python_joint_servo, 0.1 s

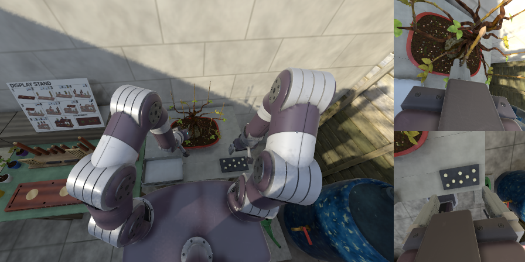R joints 21 3 43 124 -5 2 -15, 303 -283 209, 12 -5 -99, -1 -100 5, 94. L joints -28 23 35 117 0 -43 34, 448 -15 225, 65 -34 -68, -5 -91 41, 2. Torso joints 803. Base. Camera 12 -11 886, 55 -8 -83, -15 -99 0
right.servo_j([0.365, 0.054, 0.742, 2.165, -0.094, 0.043, -0.261])
right.gripper.move(0.094)
left.servo_j([-0.483, 0.409, 0.619, 2.036, -0.003, -0.753, 0.596])
left.gripper.move(0.002)
torso.move(0.803)
base.move(0.000, 0.000, 0.000)

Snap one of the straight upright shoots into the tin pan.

right.servo_j([0.365, 0.054, 0.742, 2.165, -0.094, 0.044, -0.261])
left.servo_j([-0.475, 0.409, 0.625, 2.037, 0.003, -0.762, 0.756])
left.gripper.move(0.000)
